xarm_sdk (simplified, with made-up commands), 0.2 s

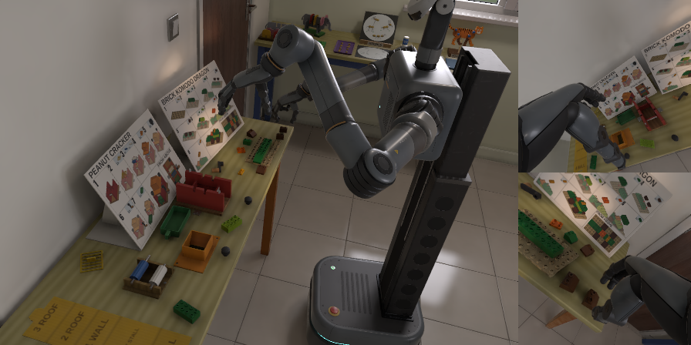R 445 -383 55, 0 1 -100, 100 -8 0, 46, tips 16 16 123, 26 78 124, 6 78 124, -13 40 67. L 543 246 423, 0 0 -100, -100 0 0, 96, tips 17 13 122, 29 -106 123, 6 -107 125, -18 -107 121. Camera 424 1286 977, 5 -81 -59, -99 -12 7
right.set_servo_cartesian([444.6, -382.5, 55.3, 179.8, -0.4, 85.4])
right.set_gripper_position(403)
right.move_thumb(16.4, 16.0, 123.2)
right.move_index(26.4, 78.1, 124.3)
right.move_middle(5.6, 77.9, 124.2)
right.move_ring(-13.1, 40.3, 66.7)
left.set_servo_cartesian([542.6, 246.3, 423.1, 179.9, 0.0, -90.0])
left.set_gripper_position(850)
left.move_thumb(16.9, 12.7, 121.9)
left.move_index(29.1, -106.0, 123.5)
left.move_middle(5.6, -106.9, 124.6)
left.move_ring(-18.0, -107.0, 121.0)

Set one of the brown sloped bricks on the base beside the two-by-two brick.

right.set_servo_cartesian([445.6, -382.2, 51.2, 179.8, -0.4, 85.4])
right.set_gripper_position(405)
right.move_thumb(16.5, 15.7, 123.3)
right.move_index(26.6, 78.1, 124.3)
right.move_ring(-13.4, 40.8, 66.4)
left.set_servo_cartesian([542.7, 246.1, 423.1, 180.0, 0.0, -90.0])
